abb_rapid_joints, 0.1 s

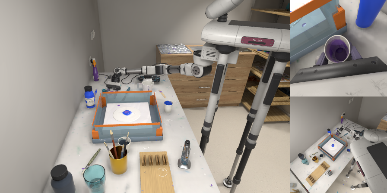R joints 24 72 -80 48 -60 78 -86, 874 174 43, -16 75 -64, 98 20 0, 56. Torso joints 659. Base. Camera 40 1225 797, 39 -78 -50, -89 -45 1
MoveAbsJ [23.7,71.6,-80.3,47.9,-59.7,77.6,-86.5], vmax, fine, tool0;
g_MoveTo 56.3;
Set_torso [658.6];
Set_base [0.0,0.0,0.0];

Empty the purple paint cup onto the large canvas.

MoveAbsJ [24.0,71.4,-80.3,48.4,-59.9,77.1,-86.1], vmax, fine, tool0;
g_MoveTo 85.3;
